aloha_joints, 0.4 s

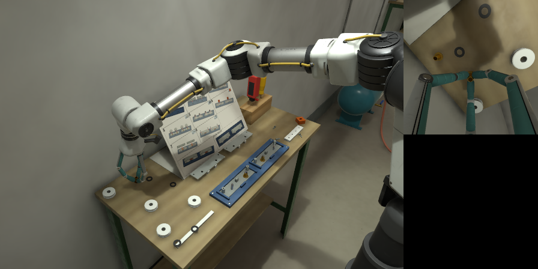R joints 68 56 -86 77 75 -73 -36, 615 -497 43, 5 -9 -100, 51 86 -5, 7, tips 0 -11 199, 8 4 199, -9 5 199. Torso joints 484. Base. Camera 591 305 801, -21 -78 -60, -96 27 -1
[1.195, 0.980, -1.507, 1.348, 1.309, -1.271, -0.626, 0.04, 0.000, -0.011, 0.199, 0.008, 0.004, 0.199, -0.009, 0.005, 0.199, 0.484, 0.000, 0.000, 0.000]

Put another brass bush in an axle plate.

[1.118, 1.233, -1.506, 1.862, 1.231, -1.307, -0.075, 0.00, 0.000, -0.004, 0.196, -0.002, -0.001, 0.195, 0.001, -0.001, 0.195, 0.484, 0.000, 0.000, 0.000]
